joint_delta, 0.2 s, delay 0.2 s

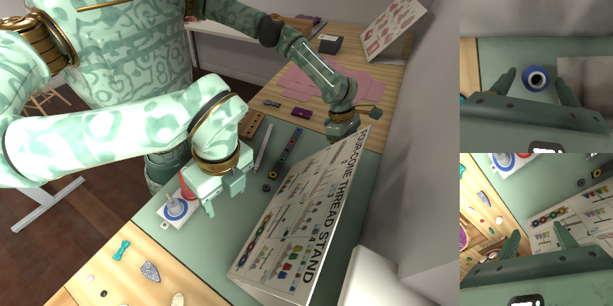R joints 98 41 -91 90 125 -108 -81, 530 -221 242, 0 1 -100, 26 97 1, 68. L joints 80 16 -93 40 93 -54 28, 711 188 86, 43 -11 -89, -26 -97 0, 80. Torso joints 331. Base. Camera 668 -369 604, -41 52 -75, 83 56 -6

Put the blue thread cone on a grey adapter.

L501500500501501499501454 B500500500
